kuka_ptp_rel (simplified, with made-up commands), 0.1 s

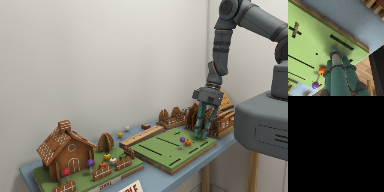R joints 76 -60 47 125 60 26 -73, 413 -132 50, 8 35 -93, -25 -90 -36, 25. Torso joints 855. Base. Camera -9 572 381, 72 -66 -19, -68 -73 -4

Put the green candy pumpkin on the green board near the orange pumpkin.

PTP_REL {A1 0.21, A2 -0.21, A3 0.47, A4 -0.30, A5 0.38, A6 -0.06, A7 -0.37}
GRIP(17.8)
